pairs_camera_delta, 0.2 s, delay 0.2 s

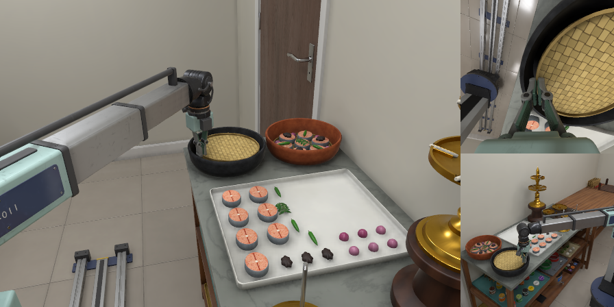R -92 -7 1210, 1 88 47, 82 -28 50, 1. Base. Camera 647, -3 -87 -48

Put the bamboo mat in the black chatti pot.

position x=+1 y=+28 z=+16 rotation rx=-0.3 ry=-0.1 rz=+0.1 grip=-1 | base forward=+0 left=+0 turn_left=+0.0
